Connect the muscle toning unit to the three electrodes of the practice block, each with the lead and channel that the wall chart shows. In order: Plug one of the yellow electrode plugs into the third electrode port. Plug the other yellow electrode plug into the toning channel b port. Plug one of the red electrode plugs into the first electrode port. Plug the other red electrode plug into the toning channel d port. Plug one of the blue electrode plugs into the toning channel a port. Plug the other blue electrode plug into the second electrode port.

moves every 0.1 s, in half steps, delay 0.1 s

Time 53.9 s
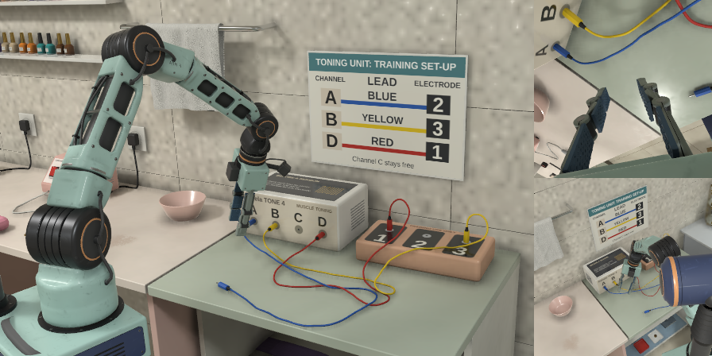C519 R475659630469591526518532407048e440545567

R491514408479542547500
R491522408477540547500
R490532414476534544500
R491544422477530540500
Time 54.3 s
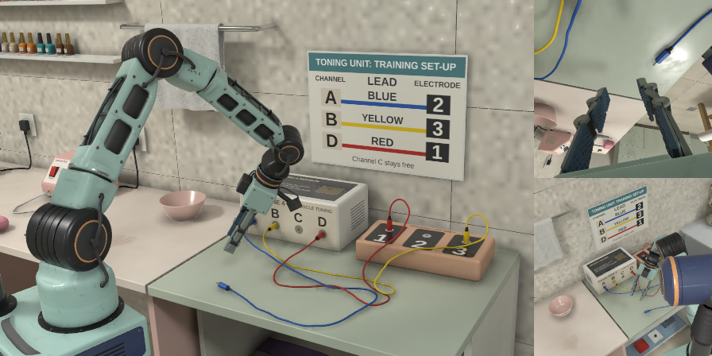C519 R473662610447580526479517404048e451549566

R492544439482524531500
R495534463486514520500
R497522481493506510500
R501510494
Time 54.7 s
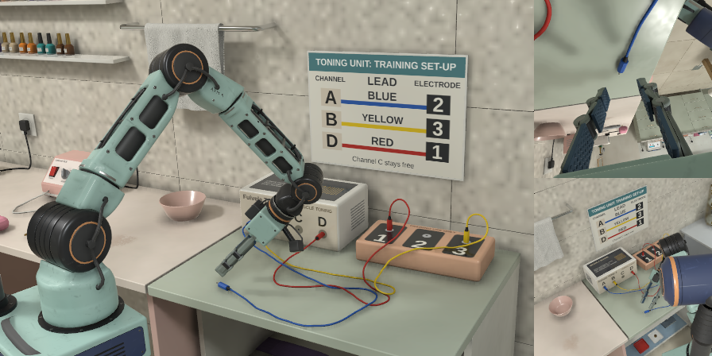C519 R471670598435571526463500407048e459556567

hold
hold
hold
R498502499498506499485
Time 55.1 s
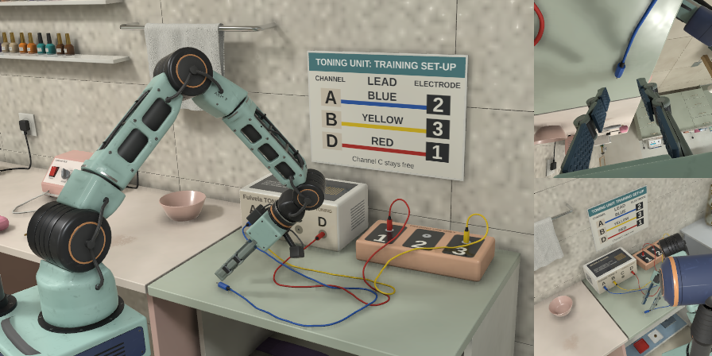C519 R471671598434571526462500407048e459556567

R496506498498516499480e494494499
R496508498500526500500
R495510498500532500500
R495512498501534498500
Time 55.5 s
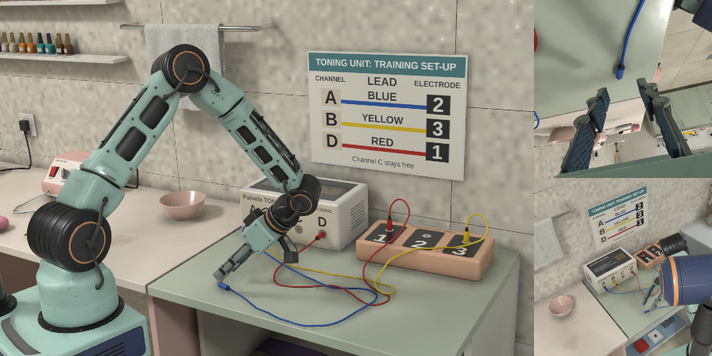C519 R470673598440571537447499415047e458554565

R494512499499534497500
R495516498498532499500
R495520496500526500500
R497524497500514500500
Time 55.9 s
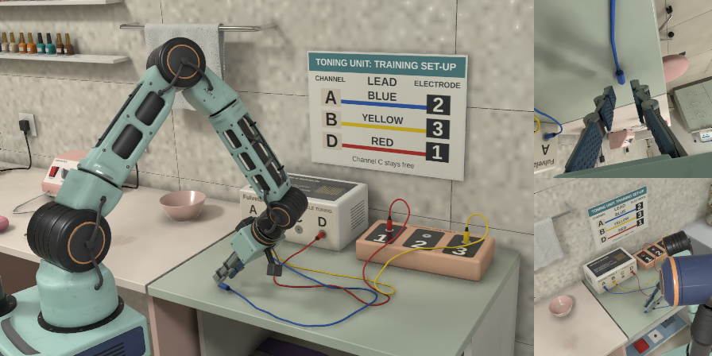C519 R469676597451571550428500431028e457551562

R498526499500504500500
R499520502
R500510500
hold
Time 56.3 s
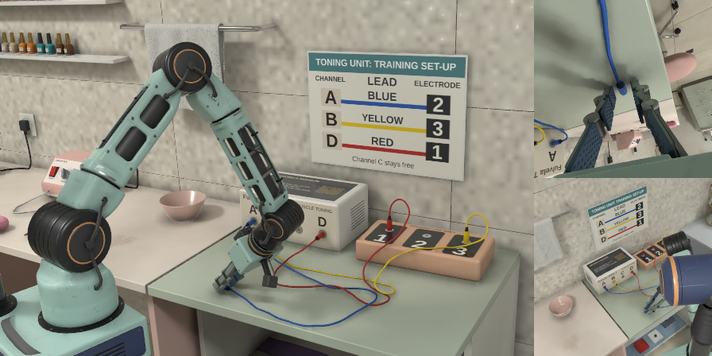C519 R469680597452571551427500432028e459554563

hold
R500502500498502499490
R500502500498502499490
R499502497500500500474
R499502497
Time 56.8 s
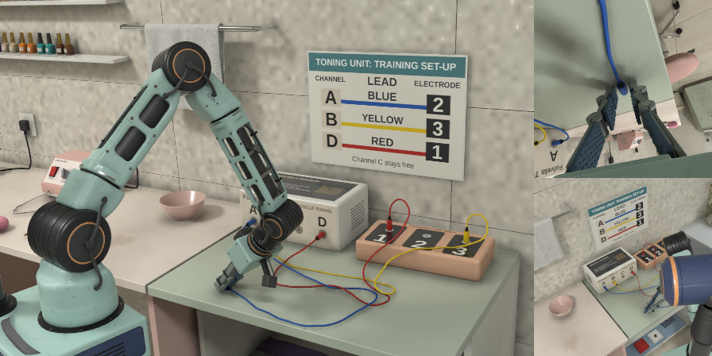C519 R469680597453571552426500433016e459553563

hold
hold
hold
hold
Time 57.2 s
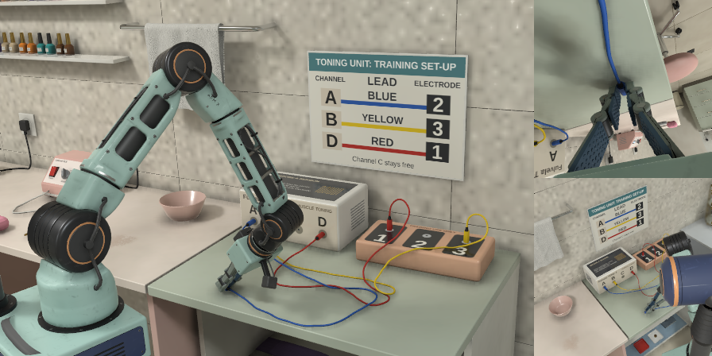C519 R469680597452571552426500432011e459554563

R502490501
R504474500501498498500
R519450497503496493500
R537432495505492489500e470462473
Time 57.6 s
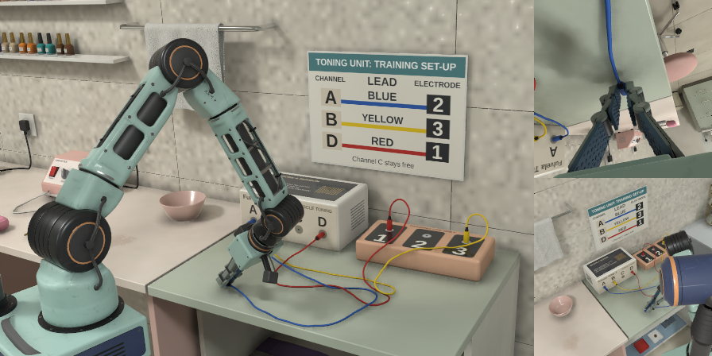C519 R471674597454572552427502431011e456549560

R561424490511486481500e478468470
R585430488516482474500
R601440484518478469500
R610452486518476464500
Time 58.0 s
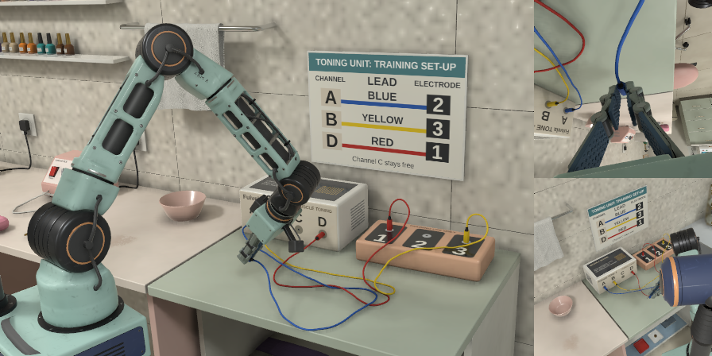C519 R488659594461575553439523424011e454544554

R618458487518472460500
R619466490517470457500
R619474494519470454500
R619480499517470453500
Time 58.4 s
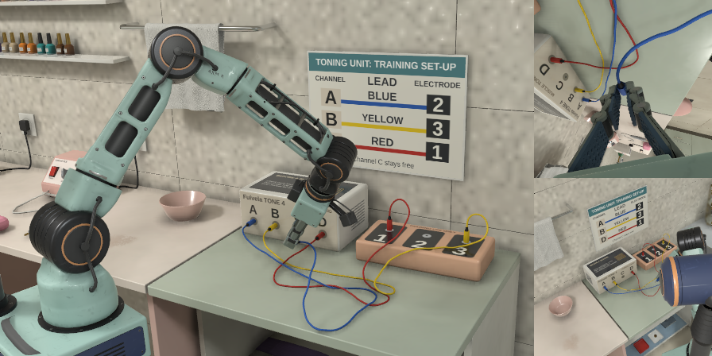C519 R514651591473578556470548418011e461546550

R616486502515470452500e536526494
R614492505514468449500e537528497
R611496513514468449500e536530494
R605498516512468448500
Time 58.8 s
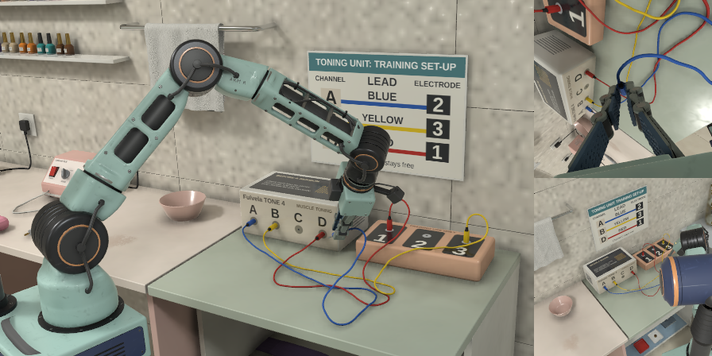C519 R539649592487580559511560421011e470553548

R599500523509468447500
R594500529506468448500
R589502536506468448500
R586502539504468447500
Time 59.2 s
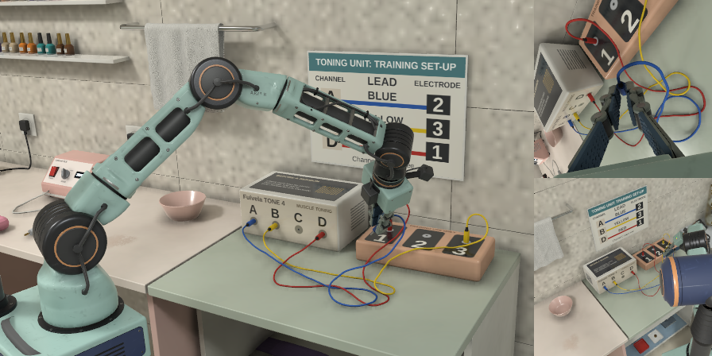C519 R560649597503579562553551432011e477561547

R578502546502470446500
R574504555500470447500
R569508566497470448500e518542523
R565514575499472449500e516548527
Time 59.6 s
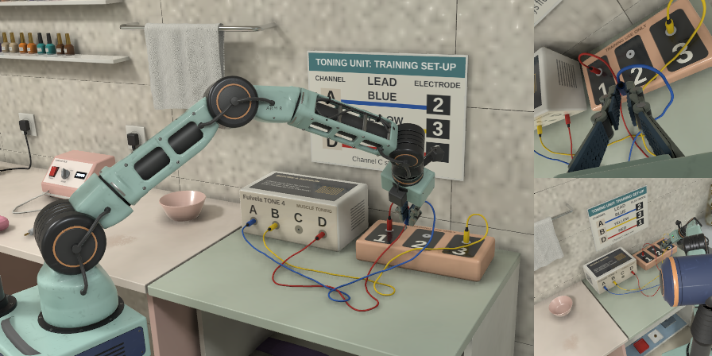C519 R577649609517575563583524449011e483570550

R556524576497478457500
R543532570497484468500
R526530554500492480500
R514524533502498490500
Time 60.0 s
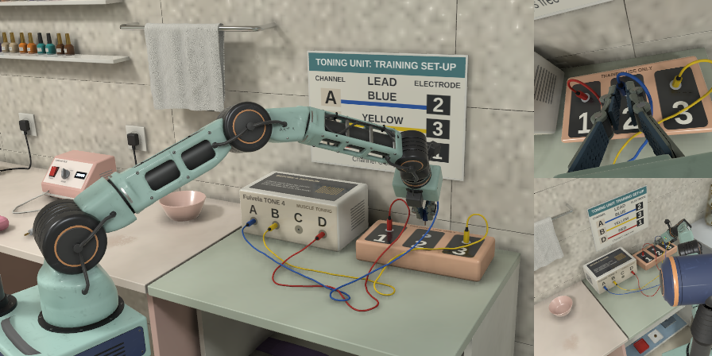C519 R587655623527572564592501461011e487582554

R505512513
hold
hold
hold
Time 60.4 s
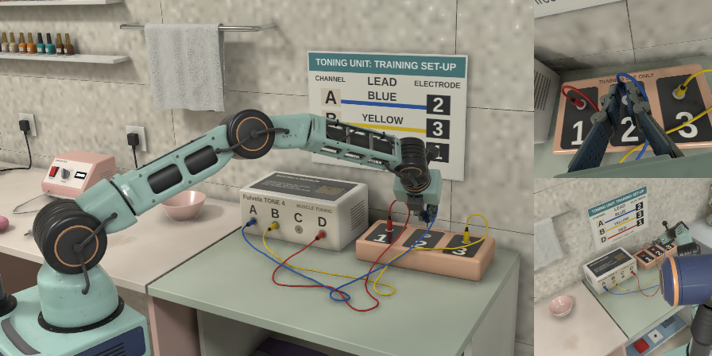C519 R588657624528571565592500461011e487584555

R498508499
R498516499
R498522499501500498500
R498524499
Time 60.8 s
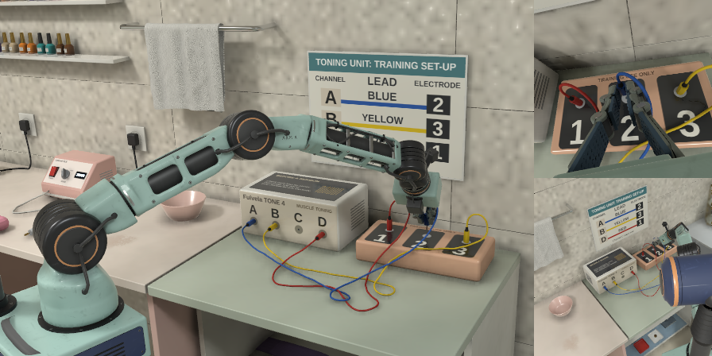C519 R587660624528570565592499461011e487584555

R498520499
R498516499
R501510498498500499500
R498510499
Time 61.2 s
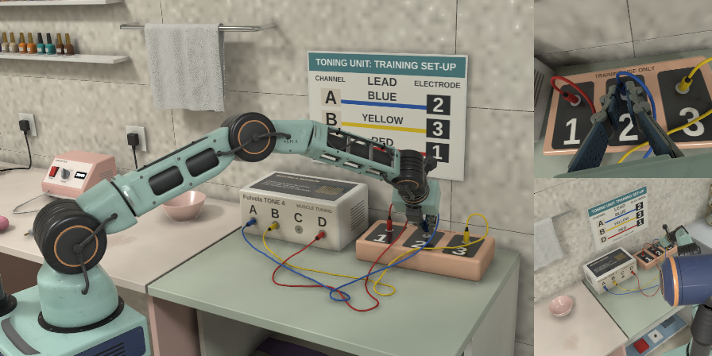C519 R587663624529570565592499461011e488585555

R498508499
hold
hold
R498512499
R498518499
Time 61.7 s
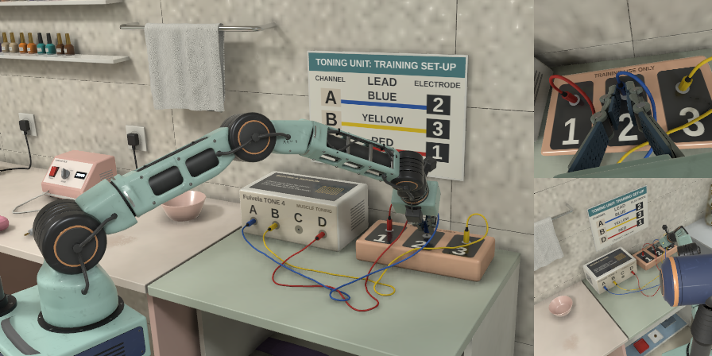C519 R587663624529570565592498461011e488585555

R497526497
R497528497
R497530497
R497530497
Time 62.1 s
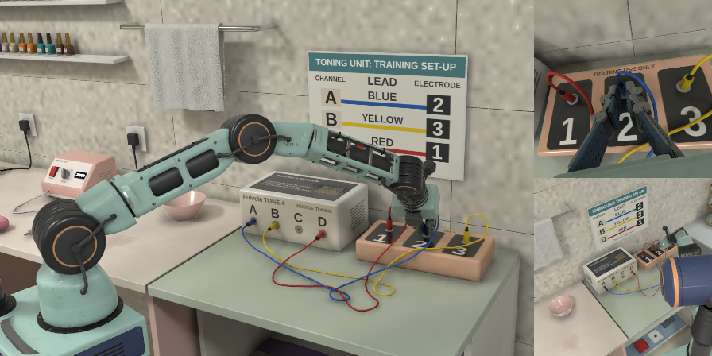C519 R587665624530569566592498461011e488586554

hold
R497522497
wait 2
R498514499
R500506500
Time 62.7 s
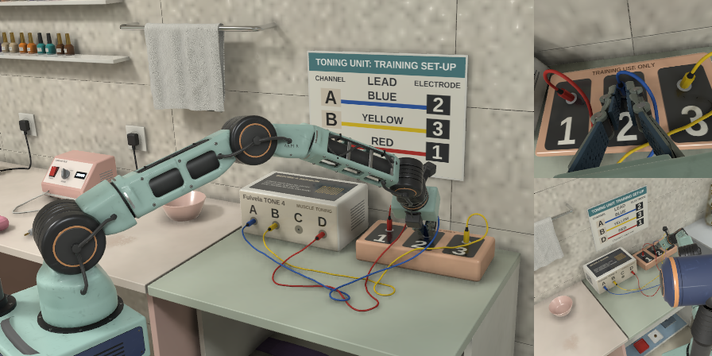C519 R587666624529569566592498461011e488586554

R500502500
R500498500
hold
R500498500
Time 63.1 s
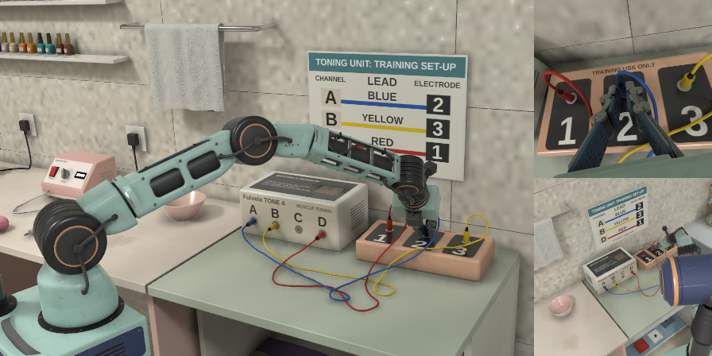C519 R587666624529570565592499461011e488587555

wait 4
R500496500
hold
hold
R500496500500500500516
hold
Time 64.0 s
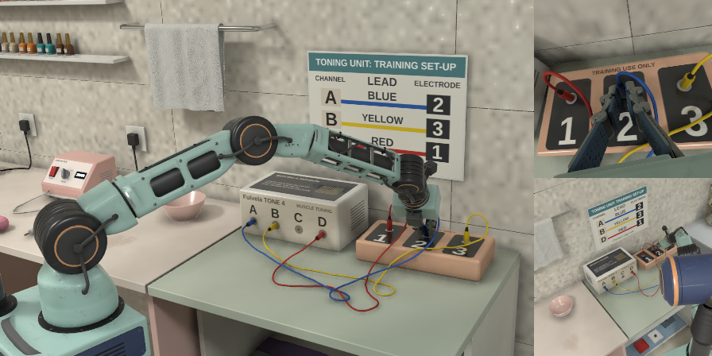C519 R588666624528571565592499461012e488587555

hold
hold
hold
hold
R499498497500500500484
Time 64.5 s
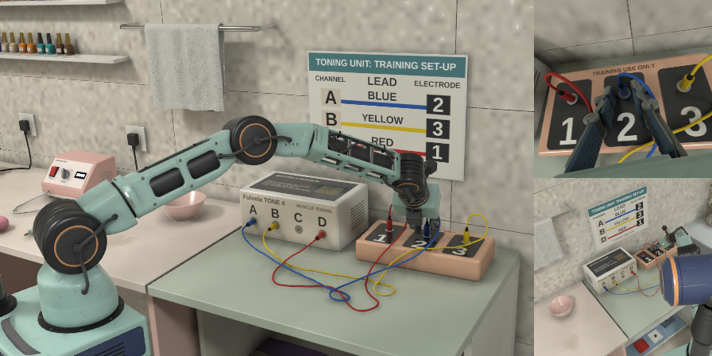C519 R588665624528571565592499461028e488587555

R495490491
R493476481500500500496
R488462473
R486456467500500500514
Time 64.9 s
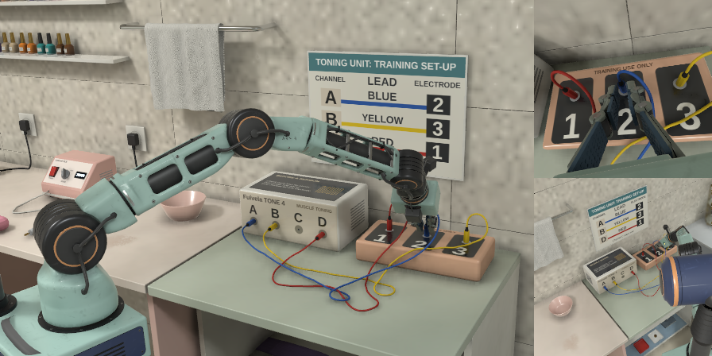C519 R586660620529571565592499461023e486580553

R484448467e483450488
R485438469501498503500e480454491
R487426476e478456490
R485416480
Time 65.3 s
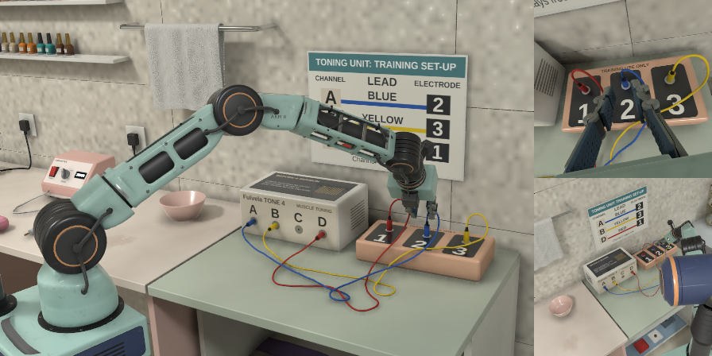C519 R583646614528570566592499461028e482569550

R482410481499500502500
R480410482
R478416481
R478428481
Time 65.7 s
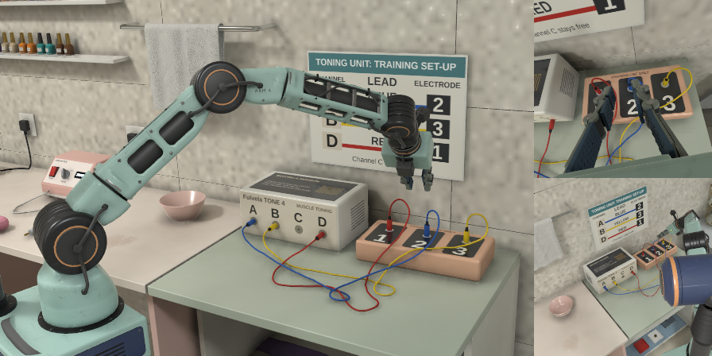C519 R578627610528570565592500461028e474558547

R485450484
R493474492
hold
R500498500
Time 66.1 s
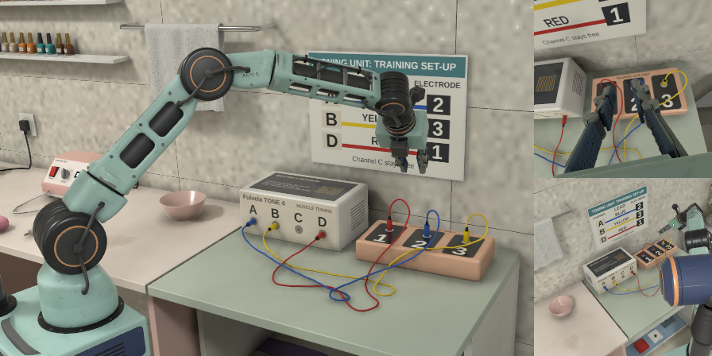C519 R576620607528571565592500461028e472554546

hold
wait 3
R499502502
hold
hold
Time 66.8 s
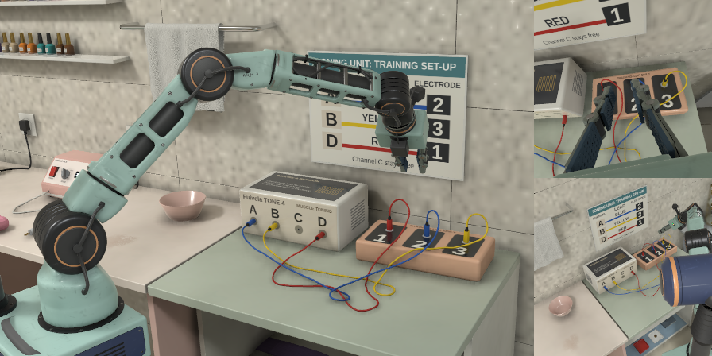C519 R576620608528571565592500461028e472554546

hold
hold
hold
hold
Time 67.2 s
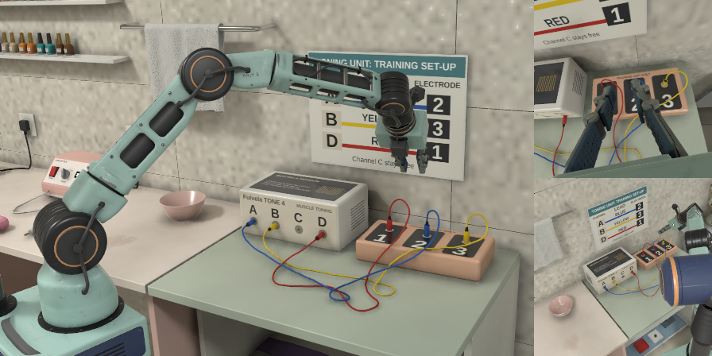C519 R576620608528571565592500461028e472554546

hold
hold
hold
hold
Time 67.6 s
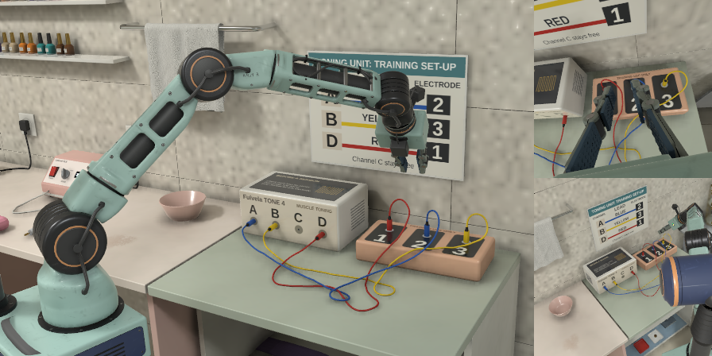C519 R576620608528571565592500461028e472554546

done
